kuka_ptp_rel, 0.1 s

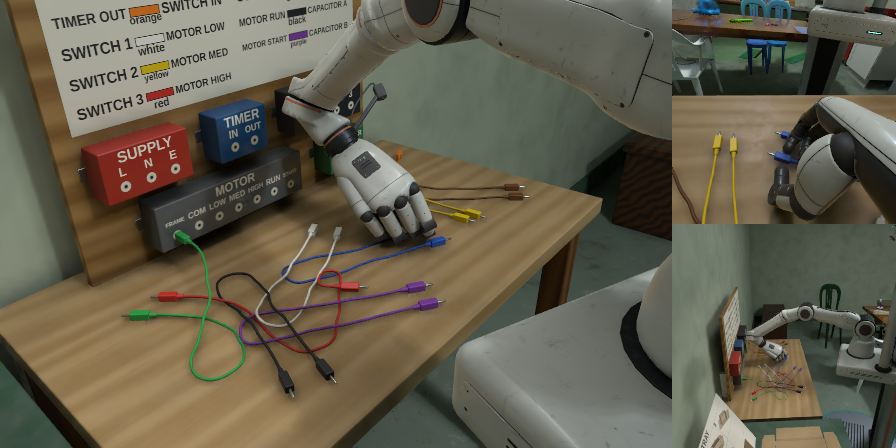R joints -4 73 52 -58 120 161, 625 -82 5, -3 -47 -88, -100 6 0, 10, tips 24 44 154, 25 89 156, 9 62 105, -14 57 94, -30 55 85. Torso joints 576. Base. Camera -104 423 497, 79 -37 -48, -44 -90 -4

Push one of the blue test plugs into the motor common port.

PTP_REL {A1 -0.03, A2 0.04, A3 0.10, A4 0.14, A5 -0.20, A6 0.19}
GRIP(9.7)
